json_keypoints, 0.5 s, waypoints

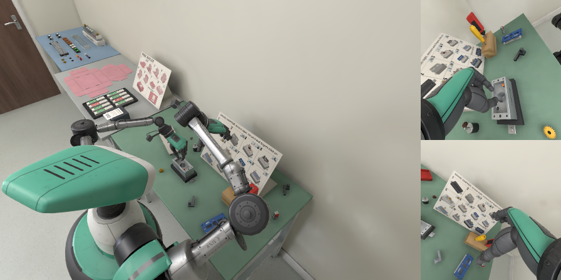R 429 39 415, 0 0 -100, 100 0 0, 96, tips 15 -12 123, 21 106 124, 4 106 125, -13 107 122, -28 104 102. L 421 287 119, 2 -7 -100, -33 94 -7, 7, tips 15 -31 124, 15 -62 126, 7 -43 68, -9 -39 62, -21 -39 56. Base. Camera 28 -443 1036, 45 55 -70, 77 -64 -1
{"right": {"points": [429.0, 38.6, 535.0, 370.7, 38.5, 415.1, 486.7, 38.6, 414.9], "thumb": [14.9, -12.0, 123.1], "index": [21.1, 105.6, 124.2], "middle": [3.9, 106.3, 125.3], "ring": [-12.6, 106.7, 121.6], "little": [-28.2, 104.4, 102.2]}, "left": {"points": [418.2, 295.3, 238.8, 416.3, 299.9, 118.2, 425.1, 274.8, 120.0], "thumb": [15.0, -31.3, 124.2], "index": [15.2, -62.4, 125.7], "middle": [6.6, -43.3, 67.6], "ring": [-9.4, -39.4, 61.7], "little": [-21.4, -39.1, 55.9]}, "base": [0.0, 0.0, 0.000]}

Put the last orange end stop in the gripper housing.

{"right": {"points": [429.2, 39.6, 534.8, 370.9, 39.5, 414.9, 486.9, 39.6, 414.7]}, "left": {"points": [465.2, 477.4, 218.5, 459.1, 485.9, 98.3, 474.6, 465.8, 98.8], "thumb": [15.0, -31.5, 124.2], "index": [15.0, -62.1, 125.6], "middle": [6.7, -41.6, 72.4], "ring": [-9.9, -39.9, 65.2], "little": [-20.6, -38.5, 59.5]}}
